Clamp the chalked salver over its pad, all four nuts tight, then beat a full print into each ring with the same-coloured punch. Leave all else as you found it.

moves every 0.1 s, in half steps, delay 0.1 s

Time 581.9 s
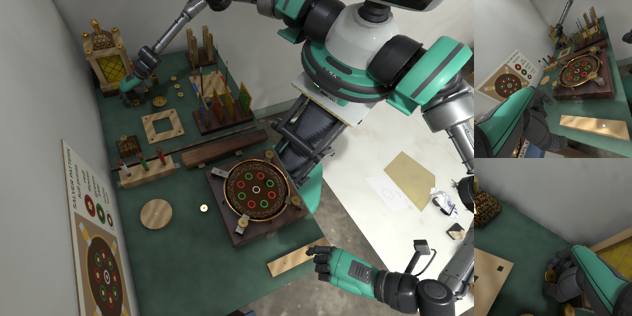C560 R410696424500600500403500476024t515526625i524564625m506565625r490541566l479539559e491610480 L568657270485598509584518449048t515496625i515411625m506456574r491460566l479461559e658616303

Rt502524492i498486496m499487495r500500497
Rr500500497l501501498
Rl501501498
Rr500500497l501501498
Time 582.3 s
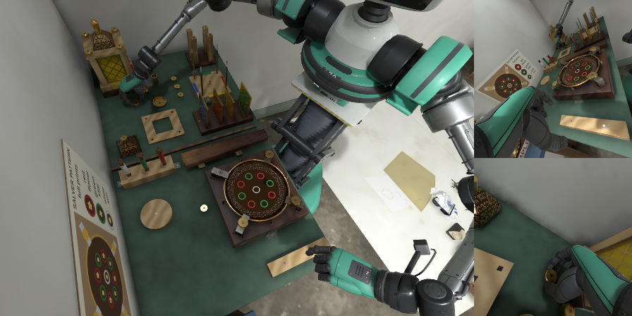C560 R409696424500600500403500476021t515527624i524563625m506564625r490541562l479540556e491610480 L568657270485598509584518449048t515496625i515411625m506456574r491460566l479461559e658616303

hold
Rt502524492r500500497l500500498
hold
Rr500501497l500500498
hold
R502498501
Rr499501499l500501499
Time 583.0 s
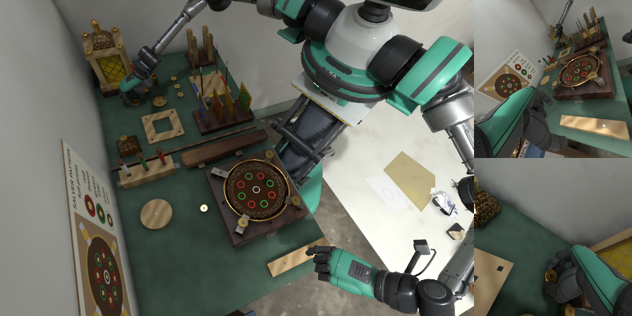C560 R409696424500600500403500476021t515527624i524563626m505563625r491541557l479541552e491610480 L568657270485598509584518449048t515496625i515411625m506456574r491460566l479461559e658616303

hold
R500496500
R500484500
R503466497
R521446479500496500500
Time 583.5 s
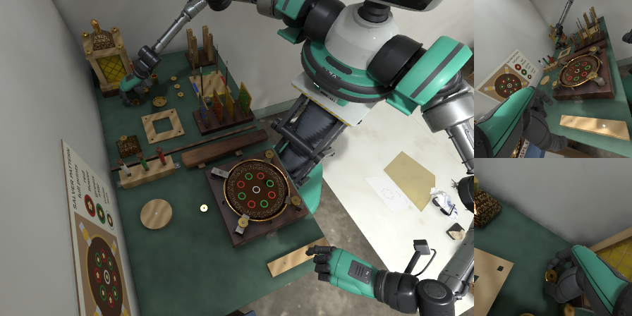C560 R410695424500600500403500476021t515527624i524563626m505563625r490542556l478542551e491610481 L568657270485598509584518449048t515496625i515411625m506456574r491460566l479461559e658616303

R540432460500492500500
R555426444500490500500
R562428438500490500500
R567430433500488500500
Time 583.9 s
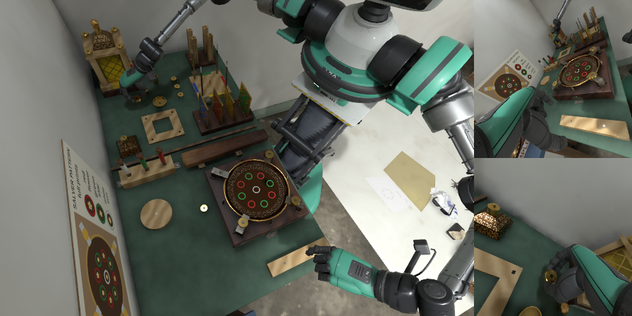C560 R417682417499600500404499472021t515527624i524563626m505563625r490542556l478542551e493606486 L568657270485598509584518449048t515496625i515411625m506456574r491460566l479461559e658616303

R568434431499488497500
R574446427499488497500
R577460424501488498500
R582478421501486498500
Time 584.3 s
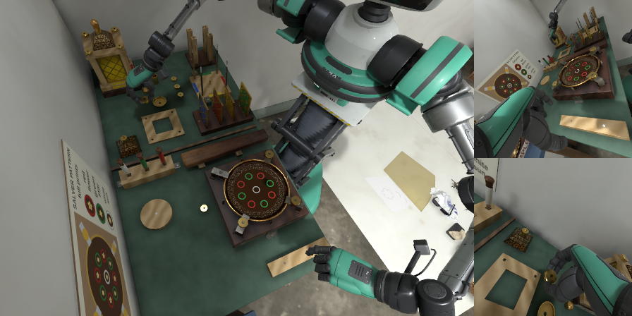C560 R431669404499600500407499464021t515527624i524563626m505563625r490542556l478542551e494604487 L568657270485598509584518449048t515496625i515411625m506456574r491460566l479461559e658616303

R582490419500486500500
R583498417500486500500e480502464
R583500417500486500500
R583498417501484498500
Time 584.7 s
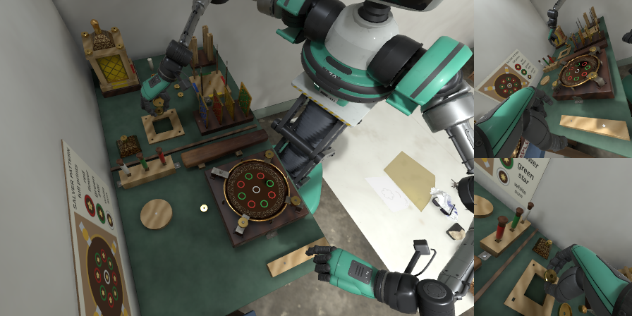C560 R448666387499600500411499455021t515527624i524563626m505563625r490542556l478542551e491605481 L568657270485598509584518449048t515496625i515411625m506456574r491460566l479461559e658616303

R582500419501484498500
R582500419499486497500
R583500417498486499500
R585500418500486500500e482512425
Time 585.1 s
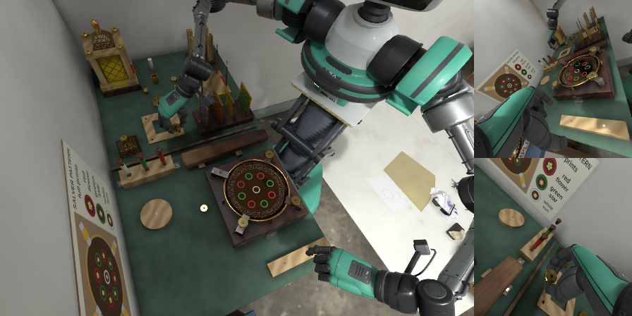C560 R465666371500600500416500446021t515527624i524563626m505563625r490542556l478542551e487607470 L568657270485598509584518449048t515496625i515411625m506456574r491460566l479461559e658616303

R583498417500486500500e486510420
R582500419500486500500e491512417
R582502419500486500500e496512415
R581506423500486500500e501512412
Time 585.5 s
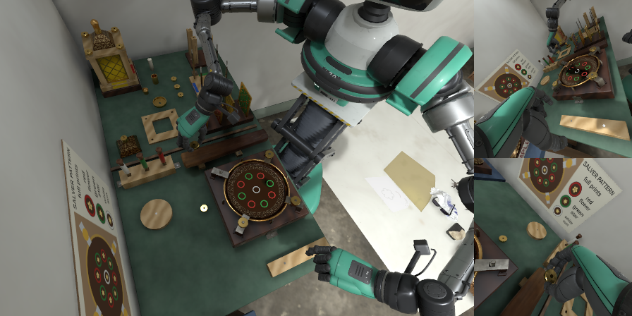C560 R482666354500600500422500438021t515527624i524563626m505563625r490542556l478542551e484610454 L568657270485598509584518449048t515496625i515411625m506456574r491460566l479461559e658616303

R575504427498488499500t501524492i498486495r500501499
R557502445498490499500
R537500463
R516500484500496500500
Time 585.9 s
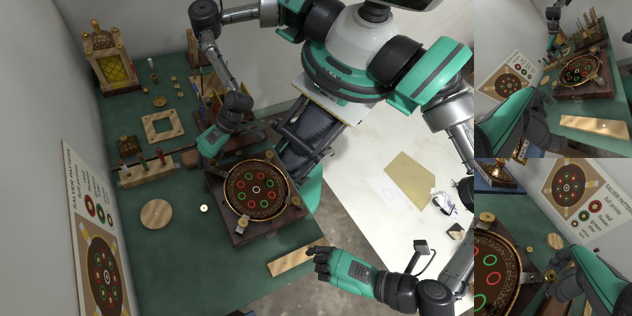C560 R498667340500600500427500431021t514527624i524562625m505564625r490542556l478542551e485612438 L568657270485598509584518449048t515496625i515411625m506456574r491460566l479461559e658617303

R506500495
hold
hold
R506500500
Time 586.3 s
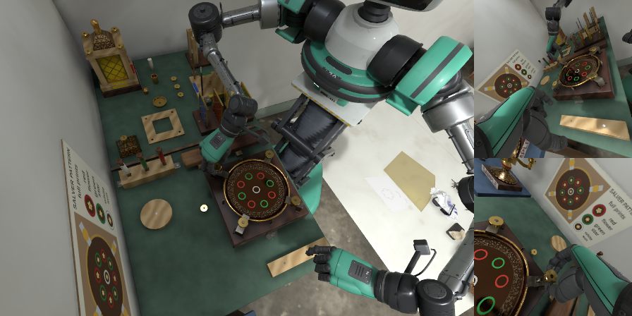C560 R500667338500600500428500430021t513527624i525562625m505564625r490543556l478542551e485613435 L568657270485598509584518449048t515496625i515411625m506456574r491460566l479461559e658616303

R513504498
R518506497t504524492
R517506499
R511504499
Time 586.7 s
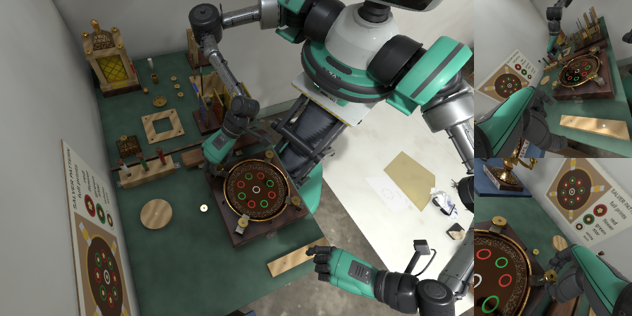C560 R502668337500600500428500430021t513527624i525562625m505564625r490543556l478542551e485614434 L568657270485598509584518449048t515496625i515411625m506456574r491460566l479461559e658616303

R504506499
R500506500
R499508502
R499512502
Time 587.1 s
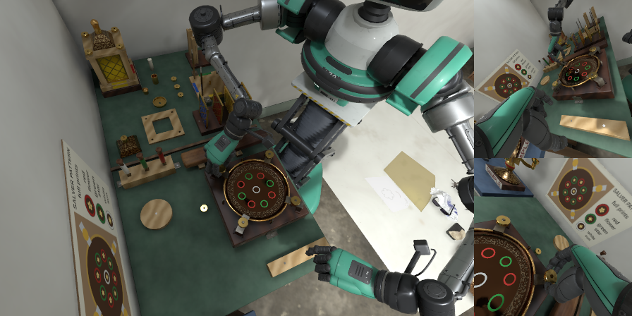C560 R503670337500600500428500430021t514527624i525562625m505564625r490543556l478542551e486614433 L568657270485598509584518449048t515496625i515411625m506456574r491460566l479461559e658616303

R500514500
R500516500
R500514500
hold
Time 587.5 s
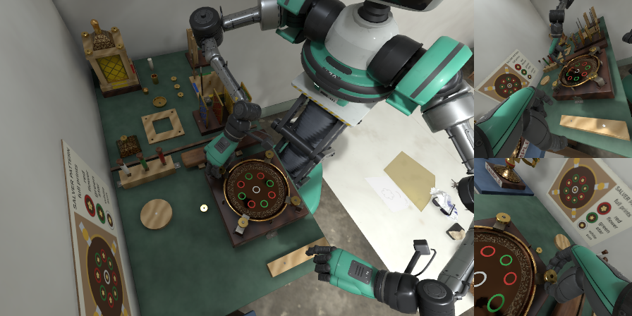C560 R503672337500600500428500430021t514527624i525562625m505564625r490543556l478542551e486616434 L568657270485598509584518449048t515496625i515411625m506456574r491460566l479461559e658616303

Rt505524493i497486495
R502500501
hold
R499502502t503519495i498489497m500491497
R482500503t501506499i499496499m500497499
R471500499t500499500i500501500m500501500e496490505
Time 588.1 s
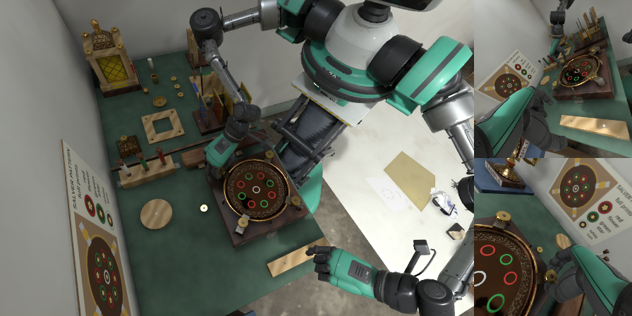C560 R503673337500600500429500430021t514527624i524562625m505563625r490543556l478542551e486616434 L568657270485598509584518449048t515496625i515411625m506456574r491460566l479461559e658616303

R483500474i500502500
R512502449t498502499i500503500m500505501
R544500461t500506499i500504500m500504500
R558500497t503508499i500504500m500504500
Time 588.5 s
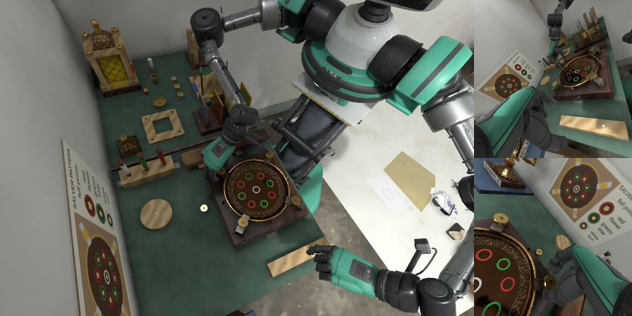C560 R502673333501600500429501430034t511515625i524563625m505564625r490543556l478542551e487616430 L569657270485598509584518449048t515496625i515411625m506456574r491460566l479461559e658617303

R535498547t501503499i500504500r500499502l500499502
R496498578t501501500i500503500r500498506l501497503e483490566
R450498572m501501500r500498506l500498505e482482578
R420504552m498488497
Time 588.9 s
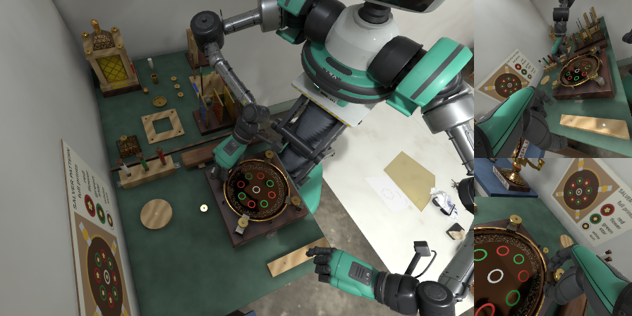C560 R509673338500600499429499429036t514523624i524568625m508580627r490541558l478540553e486616433 L569657269485598510584518449048t515496625i515411625m506456574r491460566l479461559e658617303

R428506509m499483496r500500502l500500503
R458500459i497491499m500496499r500500502
R508498427t500501500i499498500m500500501r500500502l501500502
R549498425m500502501r500500502e520506418
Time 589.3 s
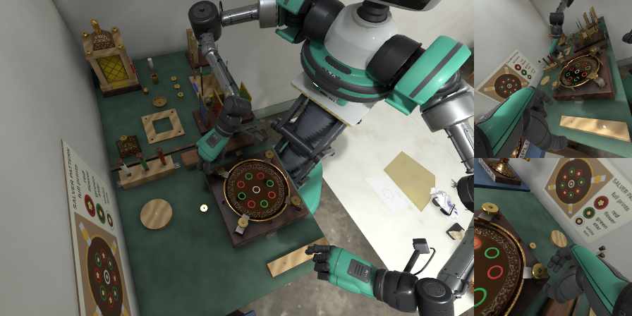C560 R496674340501600500429500430030t515523624i524569625m506567624r490540562l478539557e485615438 L568657270485598509584518449048t515496625i515411625m506456574r491460566l479461559e658617303

R577498457t505502500i500501500m500502501r500500502l500500502e517504440
R582496494t518508501l500500501e509504471
R539500542t513512500
R493500573500502500500t503503500r500500501
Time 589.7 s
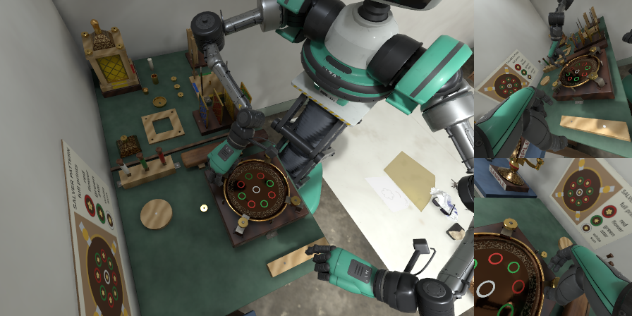C560 R508673332500600500429500430032t513522624i523569625m506569625r490540565l478539559e488616427 L568657270485598509584518449048t515496625i515411625m506456574r491460566l479461559e658616303

R448498572t499500500l501500501
R420504554m498490497
R427506511m498484496e495490522
R458500459i498492499m499496499e501492469
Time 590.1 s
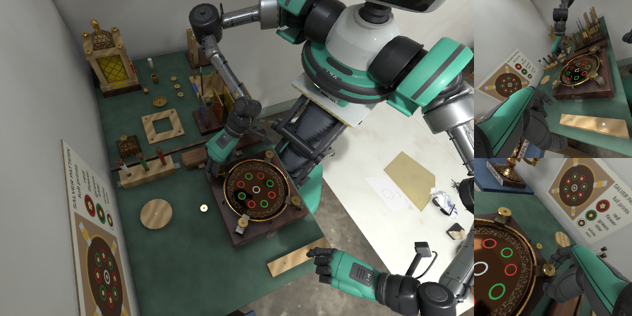C560 R501674343500600500429500430035t516525624i525576626m507572626r490540566l479539559e485615440 L569657269485598510584518449048t515496625i515411625m506456574r491460566l479461559e658616303

R508498427i500498500m499500500
R551500426m500502501
R577498457i500501500
R582494494t515508502
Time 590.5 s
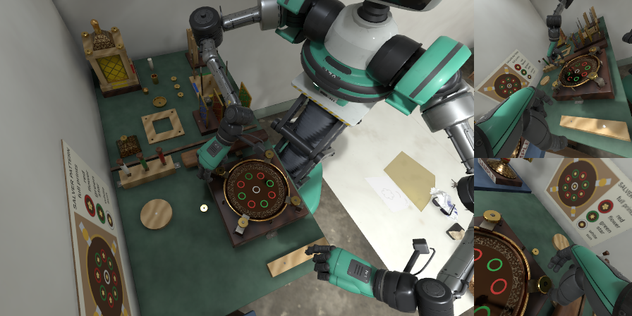C560 R499674334500600501428501431036t498517623i524569625m506569625r490540566l479539560e487615431 L568657270485598509584518449048t515496625i515411625m506456574r491460566l479461559e658617303

R539496542t514512500
R495500574t504503500e483490566
R448500572t501500500e481482580
R418504554m498490498
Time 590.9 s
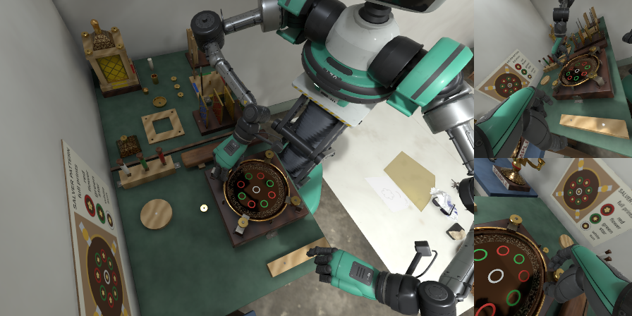C560 R510673336500600499429500430031t516525624i523569625m507573626r490540566l479539560e486616432 L569657269485598509584518449048t515496625i515411625m506456574r491460566l479461559e658617303

R427508512i498494499m497483496
R458500459i498492499m499495499
R508500427i500498500m499500500
R549498425m500502501e517506419
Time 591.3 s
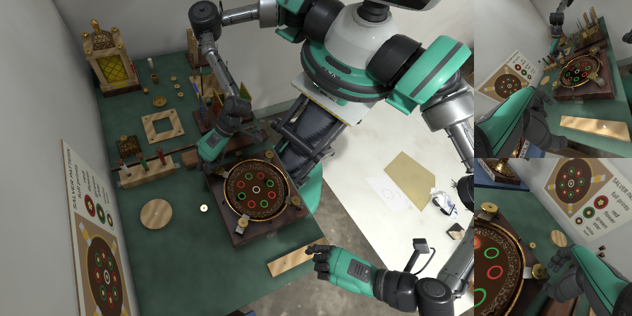C560 R496674340501600500428500430029t515524624i523569625m506567625r490540566l479539560e485615438 L568657271485598509584518449048t515496625i515411625m506456574r491460566l479461559e658617303

R576498459e517504440
R582494494t518508501e509504471
R541496542t514512500
R495502574t503503500
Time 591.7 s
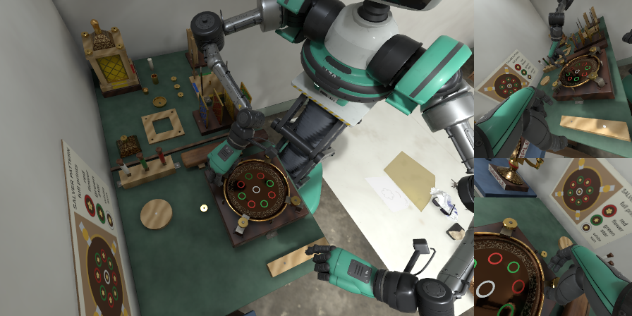C560 R508673332500600500428500430032t513522625i524569625m506569625r490540566l479539560e488615427 L568657270485598509584518449048t515496625i515411625m506456574r491460566l479461559e658616303

R446500571t499500500
R417506556m498491497
R427506512m498484496e495488523
R460500460i498492499m500496499
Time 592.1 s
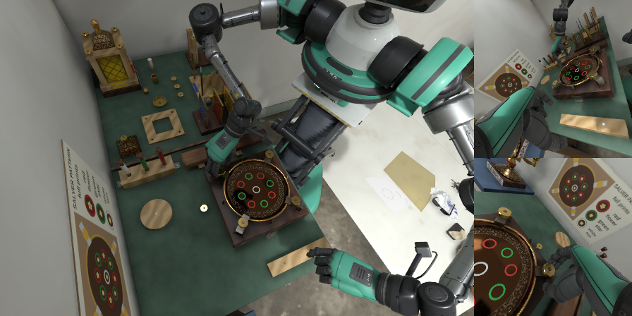C560 R501674343500600500429500430034t516525624i525576626m507572626r490540566l479539560e485615440 L569657269485598510584518449048t515496625i515411625m506456574r491460566l479461559e658616303

R508498427i500499499m499500500
R551500426m500502501
R575498457i500501500
R580494494t518508502e509504471
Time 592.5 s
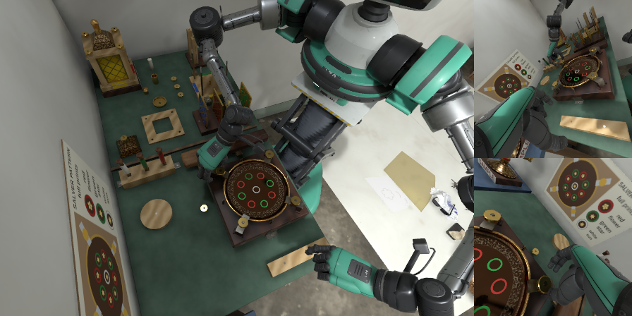C560 R499674334500600501428501431037t498517623i524569625m506569625r490540566l479539560e487615431 L568657270485598509584518449048t515496625i515411625m506456574r491460566l479461559e658616303

R539498544t513512500e493496523
R495500574t503503500e481492565
R448500572t499500500e480490582
R418504554m498490498e488490570
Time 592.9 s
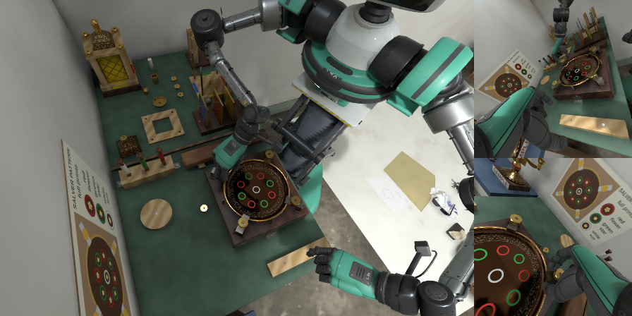C560 R509673338500600499429499429033t518526625i524569625m509578627r490540566l479539560e486615432 L569657269485598510584518449048t515496625i515411625m506456574r491460566l479461559e658617303

R427506512m497483496e497492524
R460500462i498492499m499495499
R508500427i500498500m499500500
R549498423
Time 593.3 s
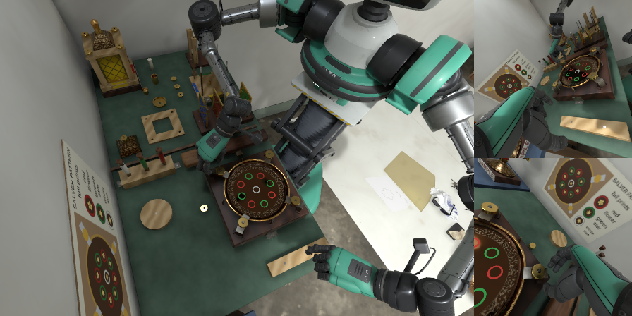C560 R496674341500600500428500430029t515524625i524569625m506567625r490540566l479539560e485614438 L568656270485598509584517449048t515496625i515411625m506456574r491460566l479461559e658616303

R577498457i500501500
R579494496t518509501m500501500e508504473
R539498544t513512499e493496523
R496500572t503503499
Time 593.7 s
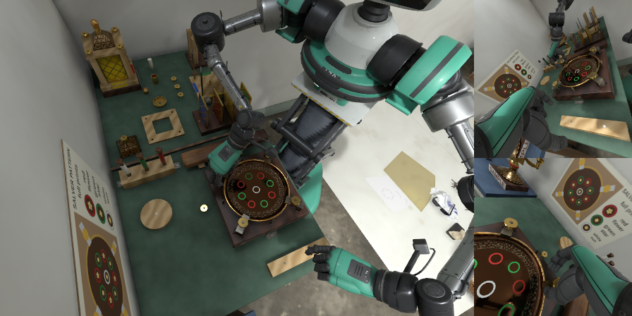C560 R508674332500600500428500430032t513522625i524569625m506569625r490540566l479539560e488616427 L568657270485598509584518449048t515496625i515411625m506456574r491460566l479461559e658616303

R457500558t499500500
R433504533m498490498
R451506516m498484497
Ri498493499m499494498
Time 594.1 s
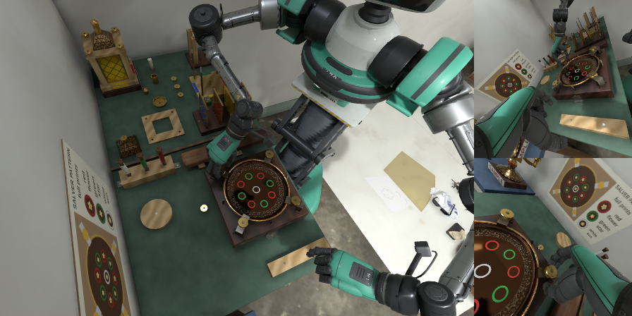C560 R503674341500600500429500430034t515525624i525575626m507573626r490540566l479539560e485615437 L569657269485598510584518449048t515496625i515411625m506456574r491460566l479461559e658617303

Rm500499500
Ri500499500m500502500
Rm500502501
hold
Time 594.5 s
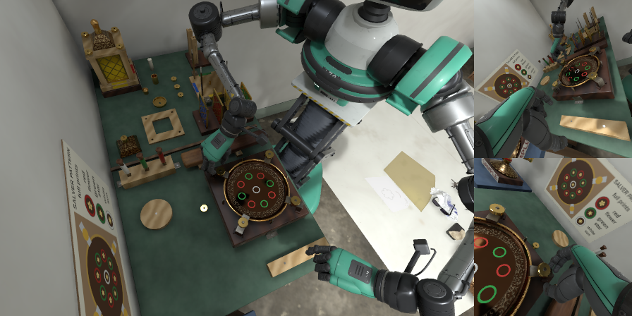C560 R500674342500600500428500430029t515525624i523569625m506568625r490540566l479539560e485615438 L568657270485598509584518449048t515496625i515411625m506456574r491460566l479461559e658617303

R504500493500480500500t500496500i500504500m500504500
R515502478500442500500e496488511
R519504474500412500500t500497500i500504500e493480521
R511502485501402498500e493478527
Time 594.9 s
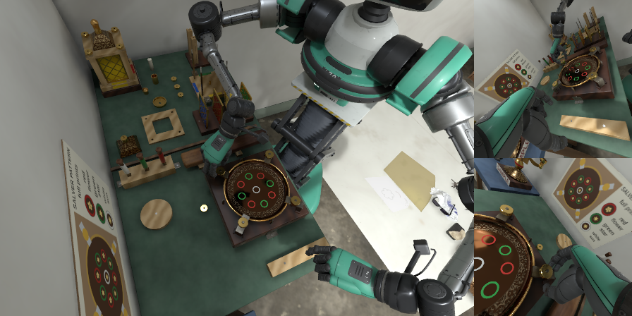C560 R501674341500600500435500424033t515523624i523571625m506570625r490540566l479539560e485614439 L568657270485598509584518449048t515496625i515411625m506456574r491460566l479461559e658617303

R502500494499422497500i501500500e495482523
R499496497496458499500i500499500
hold
hold
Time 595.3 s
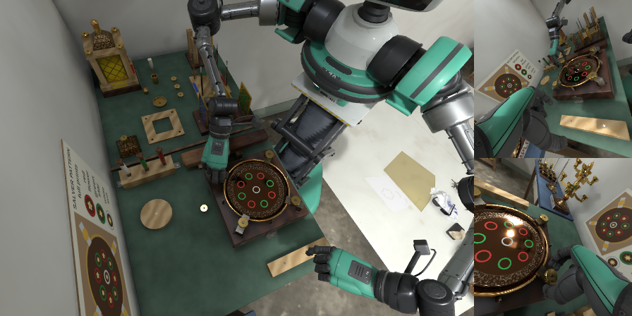C560 R503675338500600501488501401037t515521624i524574625m506572625r490540566l479539560e484610443 L568657270485598509584518449048t515496625i515411625m506456574r491460566l479461559e658617303

R500498500
R499498502t500505500i500495500m500495500
R499496504t500511500i500489500m500490500
Rt500511500i500488500m500489500
